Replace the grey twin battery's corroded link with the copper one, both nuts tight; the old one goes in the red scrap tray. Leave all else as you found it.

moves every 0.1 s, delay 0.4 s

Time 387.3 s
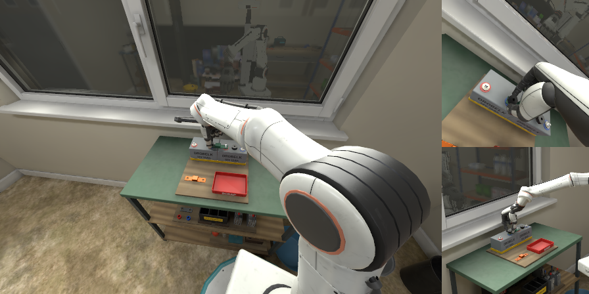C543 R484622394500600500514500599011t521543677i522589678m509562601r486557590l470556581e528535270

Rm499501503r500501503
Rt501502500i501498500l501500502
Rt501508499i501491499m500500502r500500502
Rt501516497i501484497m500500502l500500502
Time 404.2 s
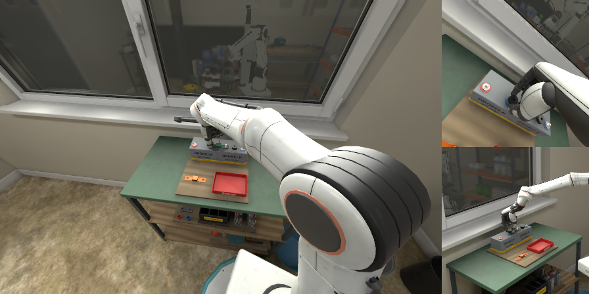C543 R484621394500600500514500599010t517545677i526588678m508564614r486558601l470556591e528535270

Rt496502500i503499500
Rt495498500i504503500
Rt496497500i504504500
Rt501494500i499506500
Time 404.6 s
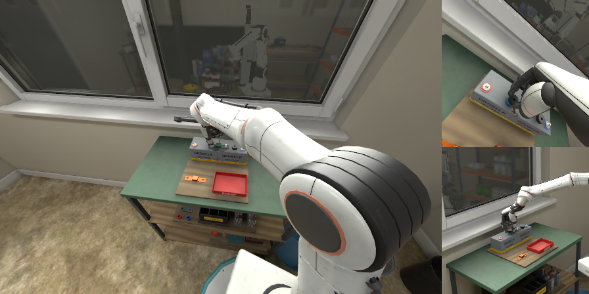C543 R483621394500600500514500599002t507550677i537582678m508564614r486558601l470556591e528535270

Rt509491500i491509500
Rt516490500i484509500
Rt517493500i484507500
Rt511501500i490499500
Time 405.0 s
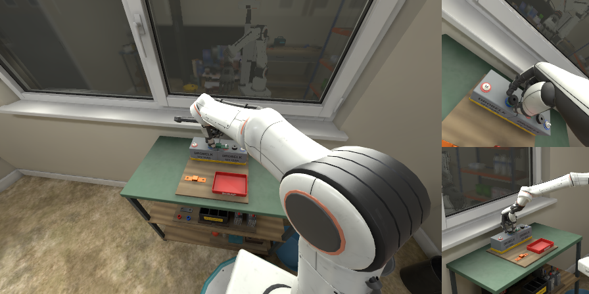C543 R484621394500600500514500599002t502550676i542583678m508564614r486558601l470556591e528535270

Rt505511498i497489498
Rt503518496i501482496
Rt498517496i502482496
Ri503483496
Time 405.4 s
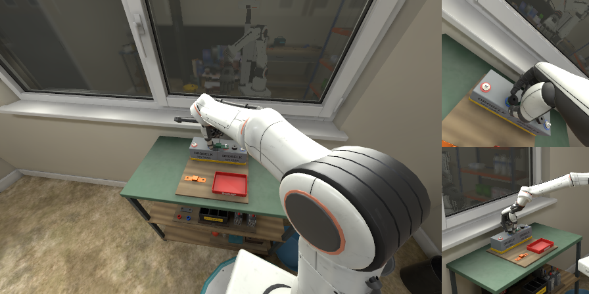C543 R484621394500600500514500599017t517540677i526593678m508564614r486558601l470556591e528535270

Rt497517496i504483495
Rt498518496i505483495
Rt498519496i505482495
Rt498520496i504482495
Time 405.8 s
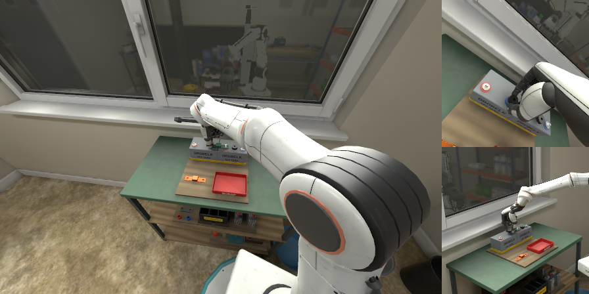C543 R484621394500600500514500599011t521544676i523589678m508564614r486558601l470556591e528535270

Rt500520496i503481494
Rt502520497i502481495
Rt503520497
Rt496502500i503499500
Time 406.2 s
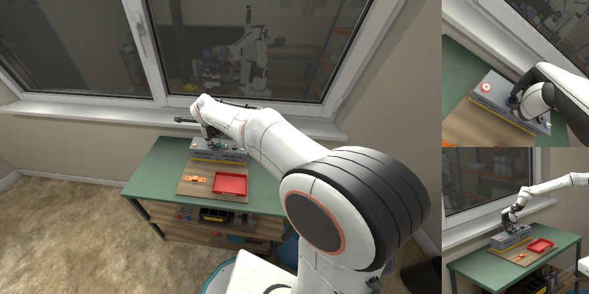C543 R484621394500600500514500599008t514546676i529587678m508564614r486558601l470556591e528535270

Rt496499500i504502500
Rt495497500i505503500
Rt499496500i502505500
Rt505492500i494508500
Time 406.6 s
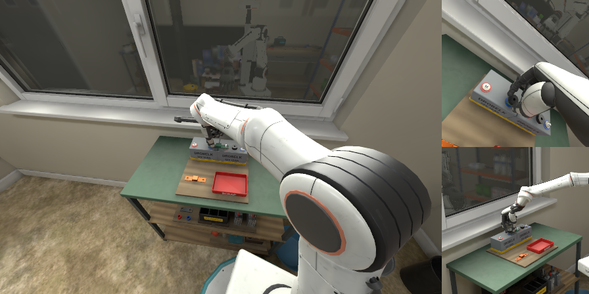C543 R484621394500600500514500599000t506551676i537581678m508564614r486558601l470556591e528535270

Rt513490500i486510500
Rt518491500i483508500
Rt514497500i488502500
Rt508507498i495492498
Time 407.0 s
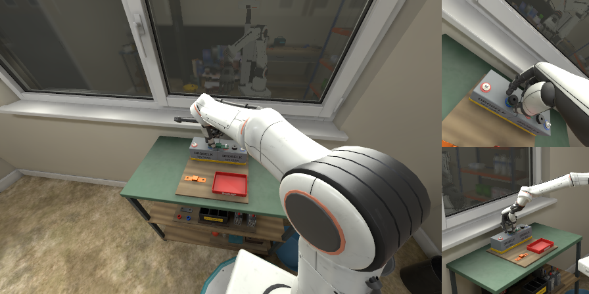C543 R484621394500600500514500599003t502549677i542584678m508564614r486558601l470556591e528535270

Rt503516497i500484497
Rt502519496i501482496
Rt497516496i502483496
Rt497516496i503483495
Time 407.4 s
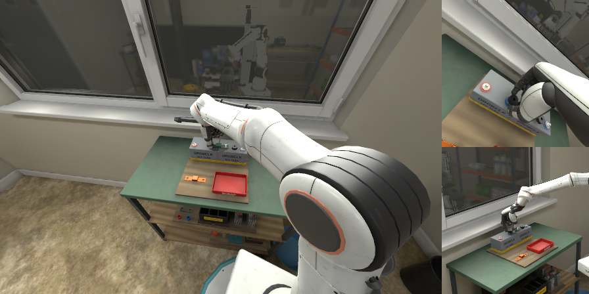C543 R484621394500600500514500599018t519539677i524594678m508564614r486558601l470556591e528535270

Rt496517496i504483495
Rt496518496i505483495
Rt497519496i506482495
Rt498520496i505481494
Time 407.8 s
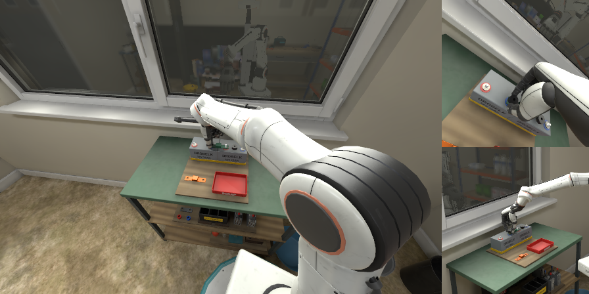C543 R484621394500600500514500599010t521545676i523588678m508564614r486558601l470556591e528535270

Rt499521496i503481494
Rt501521496i500481494
Rt504521497
Rt496501500i503500500
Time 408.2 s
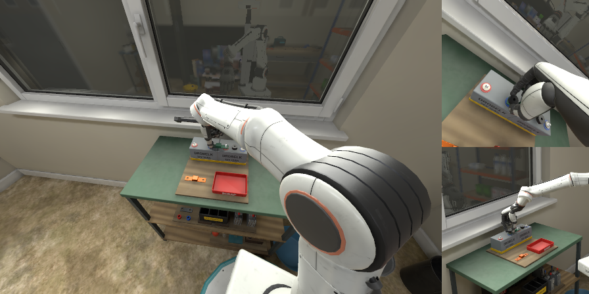C543 R484621394500600500514500599008t514546677i529587678m508564614r486558601l470556591e528535270

Rt495498500i505503500
Rt497497500i504505501
Rt503494500i498507500
Rt511490500i490509500
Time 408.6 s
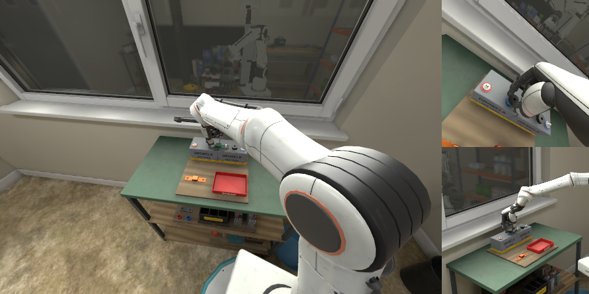C543 R483621394500600500514500599000t505551676i538580678m508564614r486558601l470556591e528535270

Rt517490500i484509500
Rt516494500i485505500
Rt509503499i491497499
Rt504513498i497487498
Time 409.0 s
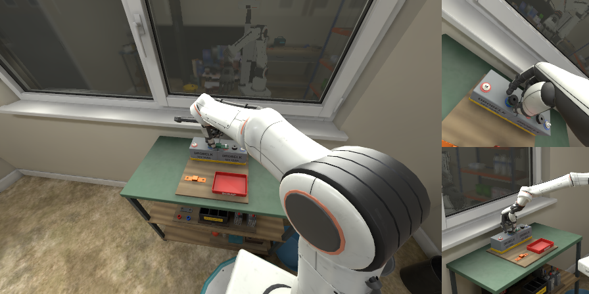C543 R484621394500600500514500599005t502548677i541585678m508564614r486558601l470556591e528535270

Rt502519496i501482496
Rt498517496i502482496
Ri503482495
Rt497517496i505482495
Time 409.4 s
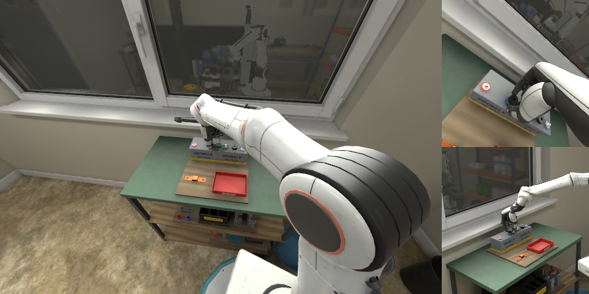C543 R484621394500600500514500599017t521540677i523593678m508564614r486558601l470556591e528535270

Rt497518495i505482494
Rt498519496i506482495
Rt499520496i504481494
Rt500521497i503481495
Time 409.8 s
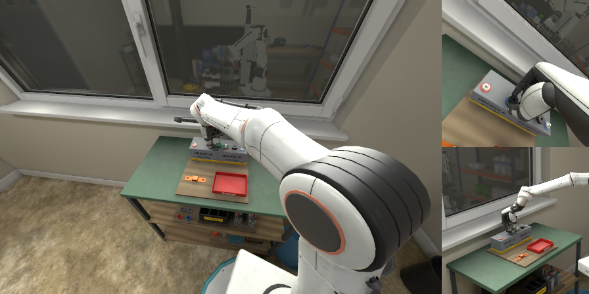C543 R484621394500600500514500599011t519544677i523589678m508564614r486558601l470556591e528535270

Rt502520497i501482495
Rt504520497i499482495
Rt507513499i498487496
Rt503506500i500494498
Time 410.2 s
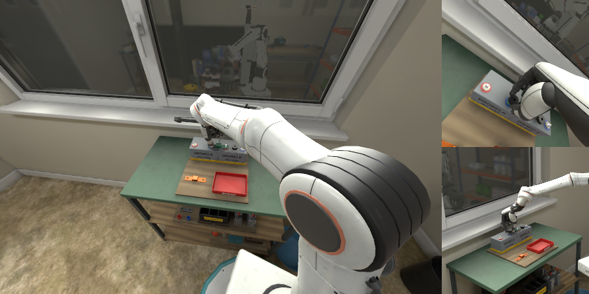C543 R484621394500600500514500599006t510547676i532585678m508564614r486558601l470556591e528535270

Rt497499500i504502500
Rt495497500i505504500
Rt500493499i500507500
Rt508490500i492510500
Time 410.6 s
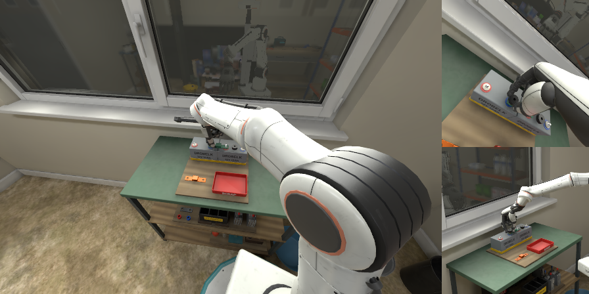C543 R484621394500600500514500599000t505552677i537580678m508564614r486558601l470556591e528535270

Rt515490500i484509500
Rt517493500i484507500
Rt499501500i501499500m500500499
Rt504499500i496501500m500498493r500500495l500499497
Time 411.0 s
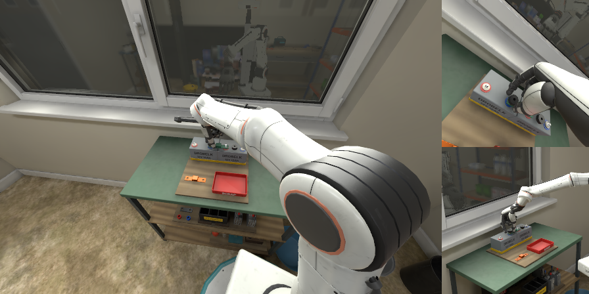C543 R484621394500600500514500599004t502549677i541584678m508564614r486558601l470556591e528535270

Rt504499500i496501500m501498492r500499493l500499494
Rt507506500i492502500
R501498499i497497500
R501497499501500500500i499495500
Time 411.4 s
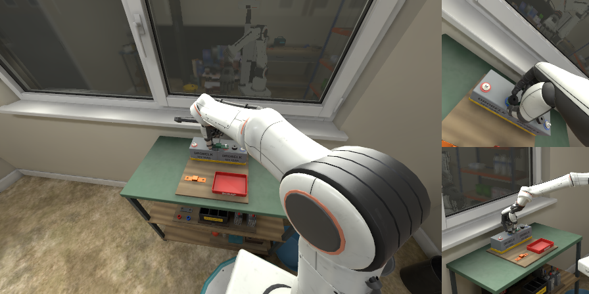C543 R484621394500600500514500599017t518540677i526593678m508564613r486558601l470556591e528535270

Rt500501500i500494500
R500498500t500500499i500494500
Rt500506498i500496499
Rt501513497i501492498m500500497r499501497l500501497
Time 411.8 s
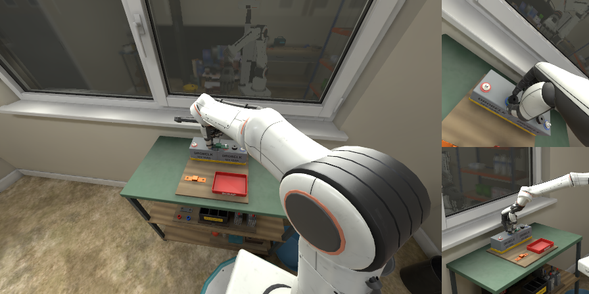C543 R484621394500600500514500599013t521544677i522594678m509562606r486557594l470555585e528535270

Rt502519495i502488495m500499495r500500496l501501496
Rt502519495i502486496r500500496
Rt501515496i502485496m500500502r500500501l500500501
Rt500502499i500498499m500501505r500500504l500500504
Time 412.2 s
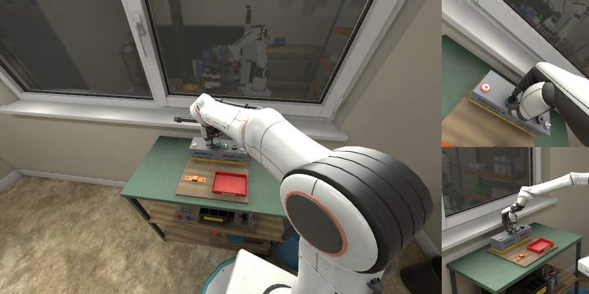C543 R484621394500600501514499599011t521543677i522589679m509562605r486557594l470555585e528535270

Rt500495500i500505500m500502506r500500506l500500505
Rm500501505r500500505l500500504
Rm499501504r500501504l500500503
Rm499501504r499501503l500500503
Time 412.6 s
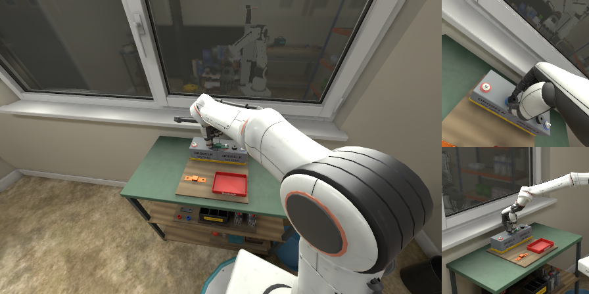C543 R484621394500600501514500599008t521545677i522588678m509561602r486557591l470556582e528535270

Rr499501503
Rt500503500i500497500m500501502l500500502
Rt501510498i501490498m500501502r500500502
Rt502517497i502482497l500500501
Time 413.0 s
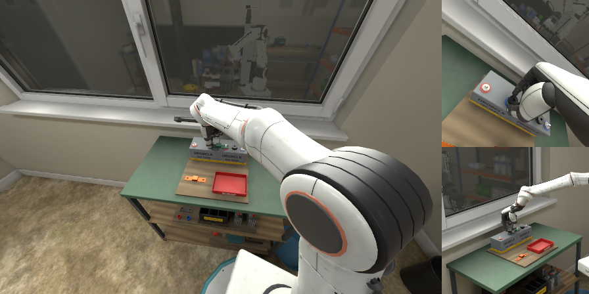C543 R484621394500600501514499599016t521540677i522593678m509563609r486557597l470556587e528535270

Rt501519496i502482496
Rt497517496i503483496m500500501r500500501l500500501
Rt497518496i504483495
Rt496519495i505483494m500500501
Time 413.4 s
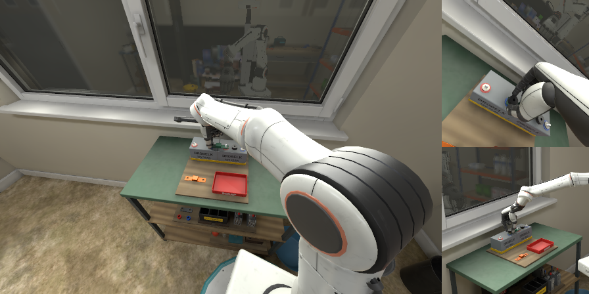C543 R484621394500600501514499599013t521543677i522590678m509564612r485558600l469556590e528535270

Rt497520495i505482494
Rt497521495i505482494m500500501r500500501
Rt499522496i504481495
Rt500522497i502481495
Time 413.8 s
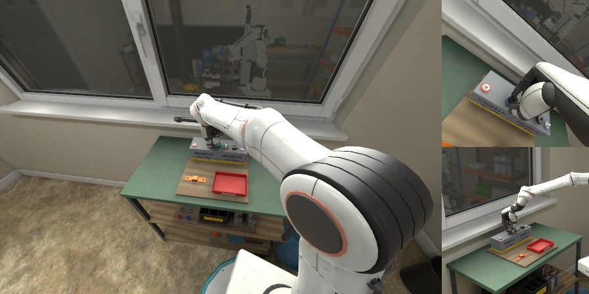C543 R484621394500600501514499599010t519544677i523587679m509564613r485557602l469556591e528535270

Rt502522497i500481495l500500501
Rt505522496i498482494
Rt496502500i504500500
Rt496500500i505503500
